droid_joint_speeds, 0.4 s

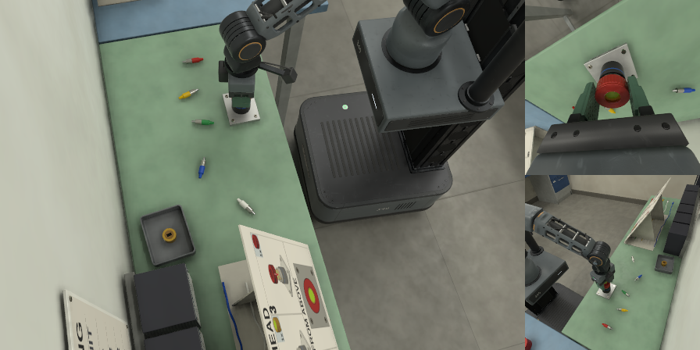R joints -16 28 92 0 59 25, 529 134 73, 0 0 -100, 16 99 0, 46. Torso joints 430. Camera 628 717 1009, -11 -37 -92, -99 16 5

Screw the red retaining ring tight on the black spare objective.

[-0.01, 0.00, 0.01, -0.02, -0.01, 2.08, 0.63, 0.000]
